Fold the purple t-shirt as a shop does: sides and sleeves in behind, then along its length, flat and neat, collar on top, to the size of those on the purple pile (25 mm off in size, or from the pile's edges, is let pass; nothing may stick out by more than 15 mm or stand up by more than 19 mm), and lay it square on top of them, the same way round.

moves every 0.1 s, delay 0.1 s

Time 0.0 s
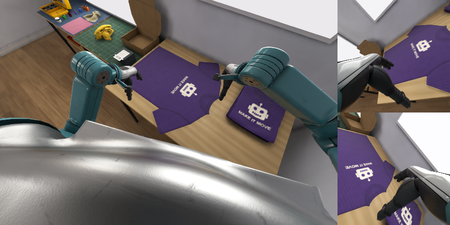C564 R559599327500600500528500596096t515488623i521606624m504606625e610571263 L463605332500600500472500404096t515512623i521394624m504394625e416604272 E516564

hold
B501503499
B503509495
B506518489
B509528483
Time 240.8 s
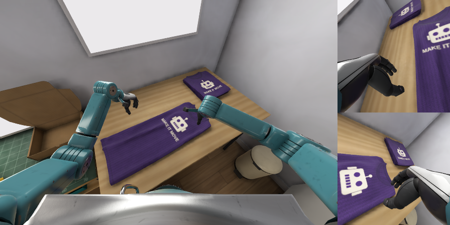C552 R545631341497600493542508590045t515517624i521577625m504577625e597586281 L447631359495599488462487408045t515483625i521423625m504423626e422599277 E500552

Re509470516
Re507470516
Re504469515
Re502469515
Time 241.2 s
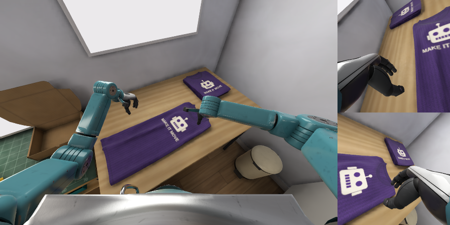C552 R545631340497600493542508590045t515517624i521577625m504577625e601573287 L447631359495599488462487408045t515483625i521423625m504423626e422599277 E500552

Re499468515
R499500499t500499500e496471514 L501501500t500501500
R490501493500504500500e488485513 L506502501501504500500
R479504486501508499500e480502512 L511504501502508499500
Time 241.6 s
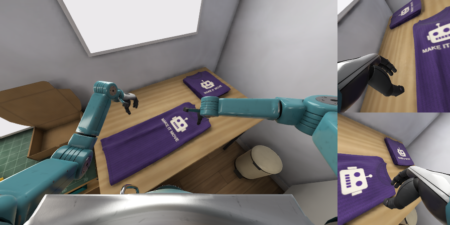C552 R544631340497600493542508590046t515517624i521577625m504577625e601561293 L448631359495599488462487409046t515484625i521423625m504423626e422599277 E500552

R473505482501510499500e474512511 L514506500502510499500
R472505482501510499500e473514509 L514506500502510499500
R473505481501510499500e472514507 L515507500502510498500
R474506481501510499500e470514506 L515507501502511498500
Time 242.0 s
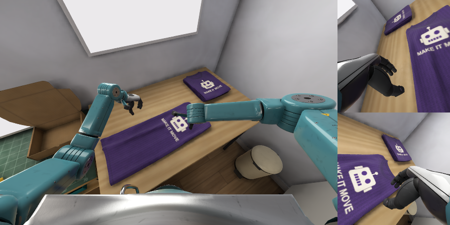C552 R533633333497600495555506583046t515516624i521577625m504577625e591563298 L453633360495599492449490415046t515484625i521423625m504423626e423599277 E500552

R474506482501510499500 L514507501502511498500
R474507482501510499500 L514507501502511499500
R473507482501511499500 L515507500502511499500
R473508481501511499500 L515508500502511498500
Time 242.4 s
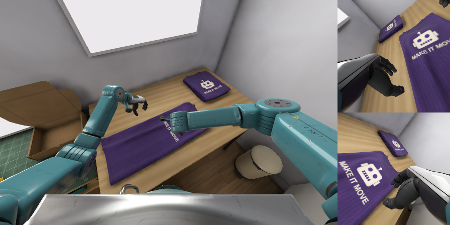C552 R522636325498600497567504574046t515516624i521577625m504577625e579570300 L460637360496600495436493424046t515484625i521423625m504423626e425599278 E500552

R472510480501511499500 L515510500502512498500
R470512478501512499500e462517494 L516511500502514498500
R470515478501513499500e461517491 L517513500502514498500e504496507
R472517479501512499500 L516515500501513498500e501494509
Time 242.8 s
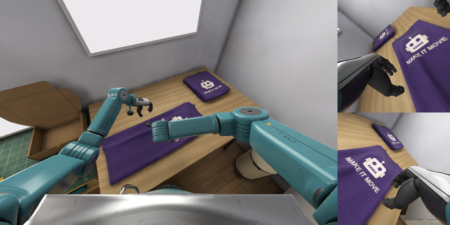C552 R510640317499600499579502561046t515516624i521577625m504577625e564577299 L466641360498600498422497437046t515484625i521423625m504423626e427599280 E500552

R477518483501510499500 L513517500501511498500e502494508
R483519487500507499500 L510517500501509499500
R490519492500504500500e486516486 L506516500501506499500
R495518496500502500500e494518485 L503517500
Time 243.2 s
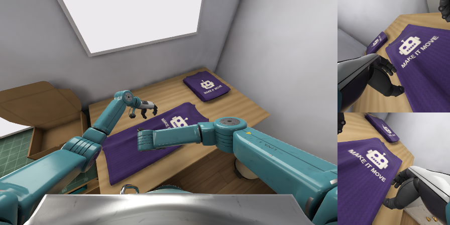C552 R501648310500600500586500550046t515516624i521577625m504577625e550584293 L472648360499600500414500450046t515484625i521423625m504423626e429596283 E500552

R499517498e498516486 L501517500
R500517499e499513487 L501516500
R500515500e499510491 L500515499
R500512500 L500513500
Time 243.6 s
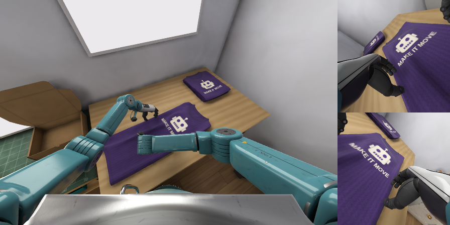C552 R501655310500600499587500549046t515516624i521577625m504577625e548590288 L472655360500600500413500450046t515484625i521423625m504423626e431596283 E500552

R500509501 L500509500
R500506500e500504495 L500505500
Re500504495
L500501500
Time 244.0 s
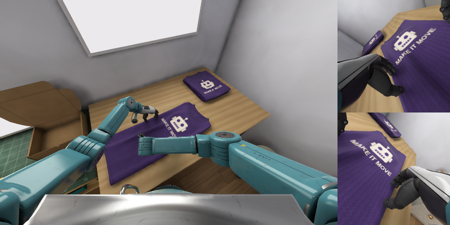C552 R501658310500600499587500550046t515516624i521577625m504577625e547593285 L472658360500600500413500450046t515484625i521423625m504423626e432596283 E500552

hold
hold
R499503501 L500502500
R499506501 L500505499
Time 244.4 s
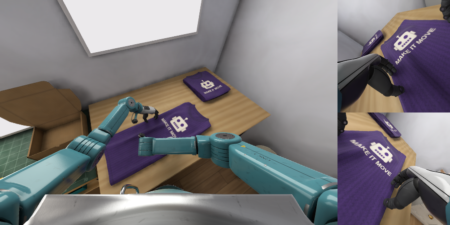C552 R501658310500600500587500550046t515516624i521577625m504577625e547593285 L472659360500600500413500450046t515484625i521423625m504423626e432596283 E500552

R499508501 L500507499
R499508502 L500507499
R499506502 L500506500
R500504501 L500504500
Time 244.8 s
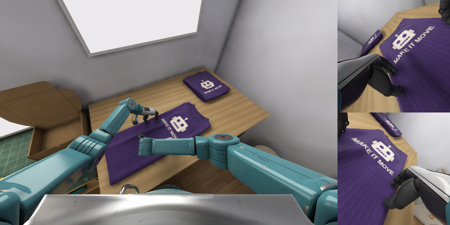C552 R500662310500600500587500549046t515516624i521577625m504577625e546594284 L472661360500600500413500450046t515484625i521423625m504423626e433596283 E500552

R500503500 L500503500
R500502500 L500502500
R500501500
L500501500
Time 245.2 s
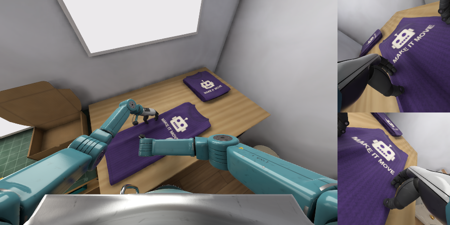C552 R500663310500600500587500550046t515516624i521577625m504577625e545594283 L472663360500600500413500450046t515484625i521423625m504423626e434596284 E500552

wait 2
R500501500 L500501500m500499500
R500502500
L500501500
hold
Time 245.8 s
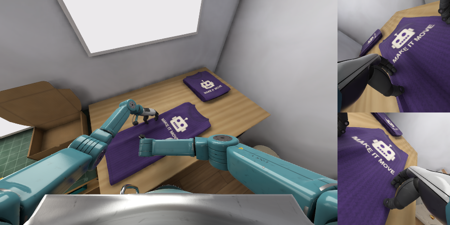C552 R500663310500600500587500549046t515516624i521577625m504577625e545594283 L472663360500600500413500450046t515484625i521423625m504423625e434596284 E500552

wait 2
Rm501500500
hold
L500501500t500500499
R500501500m500501500 L500502500m500499499
R500502500
Lm500499500
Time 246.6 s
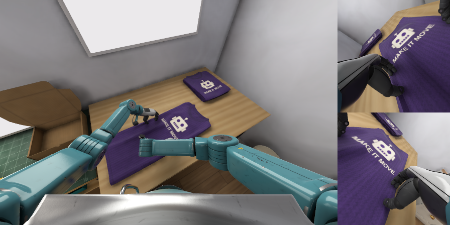C552 R500663310500600500587500549046t515516624i521577625m505577625e545594283 L472663360500600500413500450046t515484624i521423625m504423625e434596284 E500552

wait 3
R500502500 Lt500500501i500499500
Rt501499500
R500502500
hold
Lm500500501
Lt500499500i500501500m500501501
Rt501507500i500495500m500498500 Lt500493499i500504500m500501500
Rt501514498i500491499m500496499 L500502500t501486498i500508499m500504499
Rt501519497i500488498m500494499 Lt501484497i500510499m500505499
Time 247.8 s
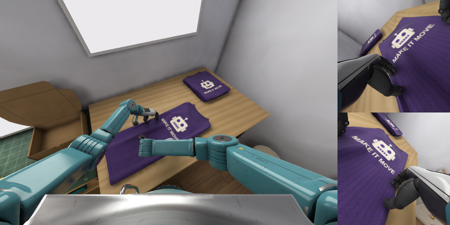C552 R500664311500600500587500550045t515517624i521577625m504577625e545594283 L472663360500600500413500450044t515482624i521424625m504423625e434596284 E500552

Rt501513497m500494499 Lt501491498i500507499
Rt500504499i500496499m500496500 Lt500498500i500503500m500503500
Rt500499500i500499500 Lt500502501m500501500
Rt499494502i500503501m500501501 Lt499506502i500498501m500499501
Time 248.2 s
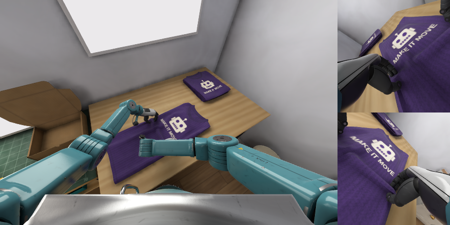C552 R500664311500600500587500550022t516532622i521567624m504571624e545594283 L472664360500600500413500450025t516470623i521431625m504428624e434596284 E500552

Rt499489502i500507501m500504501 Lt499509502i500495501m500498501
Rt499489502i500507501 L500501500t499509501i500494501m500497501
Rt499490501i500507501m500504501 Lt500508500i500494500
Rt500492501i500505501 Lt500507500i500495500
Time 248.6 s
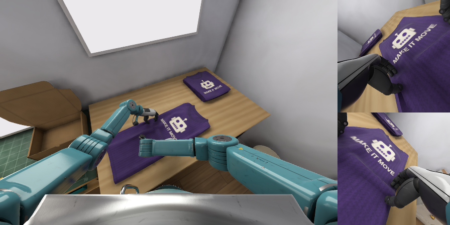C552 R500664311500600500587500550035t515523624i521572625m504573625e545594283 L472663360500600500413500450036t515478624i521428625m504426625e434596284 E500552

Rt500494501i500504501m500503501 Lm500498500
Li500497500
Rt500504500i500499500m499500500 Lt501496500i500501500m500501500
Rt501512499i500494499m500497500 Lt501487498i500507499m500504499
Rt501518497i500489498m500494499 Lt502478495i500513497m500507498
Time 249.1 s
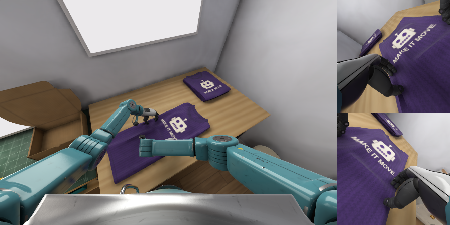C552 R500664311500600500587500550042t515518625i521575626m504575625e545594283 L472663360500600500413500450041t515482624i521425625m504426625e434596284 E500552

Rt501518496i500488498m500494499 Lt502475493i499516496m500509498
Rm500494499 Lm500508499
Rt500503500i500497500 Lt500496500i500504500m500504500
Rt500499501m500498500 Lt500502502i500501501
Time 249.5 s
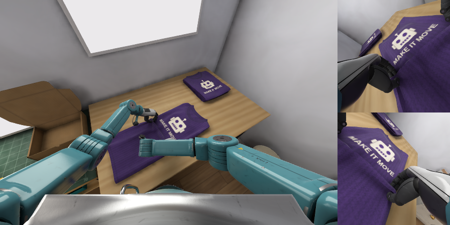C552 R500664311500600500587500550016t516536622i521564624m504569624e545594283 L472664360500600500413500450006t517458619i520439622m504435623e434596284 E500552

Rt500495502i500502501m500501501 Lt499508503i501497501m500498501
Rt500490502i500505501m500502501 Lt499514504i500493502m500495502
Rt499490502i500506501m500502501 Lt499515503i501492502m500495502
Rt499490501i500506501m500502501 Lt499513503i500492502m500495502
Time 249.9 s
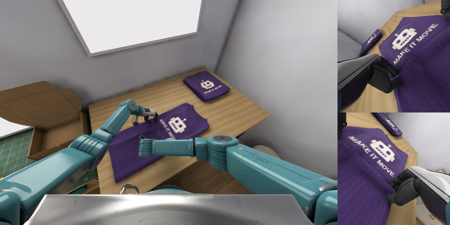C552 R500664311500600500587500550022t516530624i521566625m504568625e545594283 L472664360500600500413500450019t516468623i521435624m504433624e434596284 E500552

Rt499492501m500502501 Lt499510501
Ri500504501m500502501 Lt499507501i500495501
Rm500502501 Lt500505500m500498500
Rt500501500i500499500m500500501 Lt500499500i500499500m500499500
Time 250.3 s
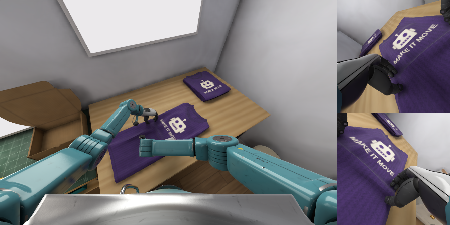C552 R500664311500600500587500550032t515523625i521570626m504569625e545594283 L472663360500600500413500450034t515479625i521429626m504430626e434596284 E500552

Rt501505499i500497499m500499499 Lt501490499i500505499m500503499
Rt501511498i500494499m500497499 Lt501481496i500511497m500506498
Rt501515497i500492498m500496499 Lt502474492i500516495m500509497
Rt502520494i500488496m500494498 Lt503474490i499517495m500509497
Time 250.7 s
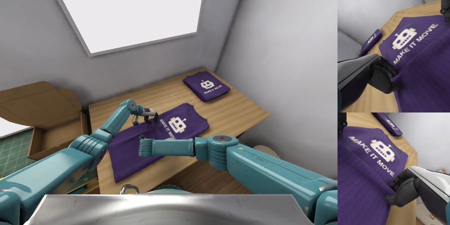C552 R500664311500600500587500550023t515529623i521566625m504568625e545594283 L472664360500600500413500450016t516466623i521437624m504434624e434596284 E500552

Rt502521492i499485495m500492497 Lt502486495i499510498m500506499
Rt502518493i499487496m500492498
Rt502514495i499490497m500494499 Lt501493498i500507498
Rt502519492i500486495m501493498 Lt501493498m500504500
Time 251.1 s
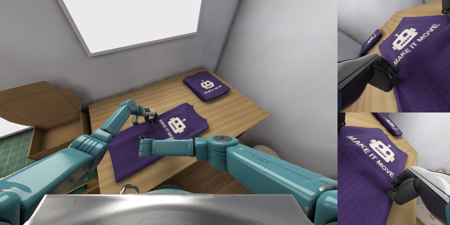C552 R500664310500600500587500550006t516540621i520559623m504562623e545594283 L472664360500600500413500450004t516459621i520441624m504439623e434596284 E500552

Rt502516494i500487496m501493498 Lt500497500i500504499m500503500
hold
Rt501514495i499488497 Lt500498500
Rt501516494i499487496m500493498 Lt501491497i500508498m500504499
Rt501515495i499488496 Lm500505499
Rt502520491i500485493m500491497 Lt502482492i500514495m501508497
Ri500485494 Lt502479490i499516493m501509496
Rt503527487i499480492m500489496 Lt503472485i499521490m501511495
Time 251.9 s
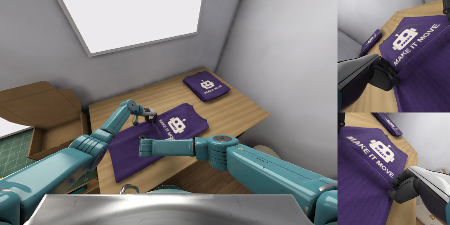C552 R500664311500600500587500550004t517540622i521558624m504559624e545594283 L472663360500600500413500450002t516459622i521442624m504441624e434596284 E500552

Rt502528486i498480491 Lt504471484i499522490m500512495
Rt503531483i498477489m500488495 Lt504470484
Rt504532482i500476488m501487494 Lt505470483i503523489
Rt505533482 Lt505469483i503524489m501512494
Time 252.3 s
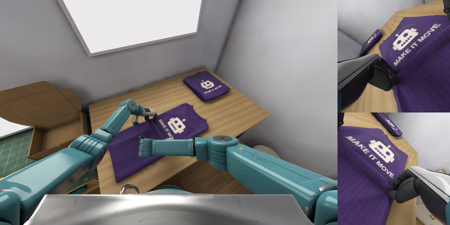C552 R500664311500600500587500550003t516540622i520558625m503558624e545594283 L472663360500600500413500450001t515458622i517442624m504442624e434596284 E500552

Ri498475488
Rm501487494 Lm501513494
Rt503534481 Lt504468482i500525488
hold
Rm500486494 Lm500513494
hold
Lm500514494
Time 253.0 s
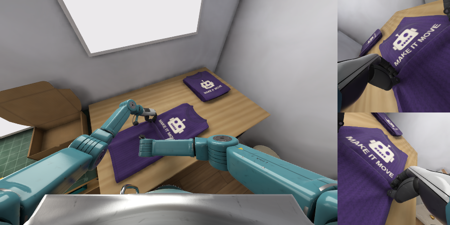C552 R500664311500600500587500549002t518540623i522557625m505557625e545594283 L472663360500600500413500450001t516459622i521443625m504443625e434596284 E500552

Ri498474487 Lt504466482
Lt504466481
Ri498474487 Li498525488
Lm501514493
Lt504466480i498526487
hold
Rt503535480
hold
hold
hold
hold
Lt504465480
hold
Lm502514493
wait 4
